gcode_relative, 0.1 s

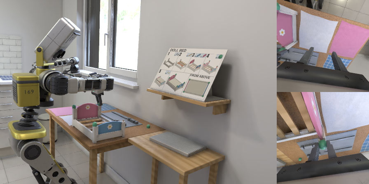R 449 113 150, 26 0 -96, 0 100 0, 24. L 347 320 242, 9 0 -100, -1 100 0, 60. Base. Camera -316 -1362 547, 60 78 -18, 80 -60 6

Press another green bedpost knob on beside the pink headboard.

T1 G91 G1 X-0.4 Y0.0 Z2.1 A0.0 B0.0 C0.0 S0.0
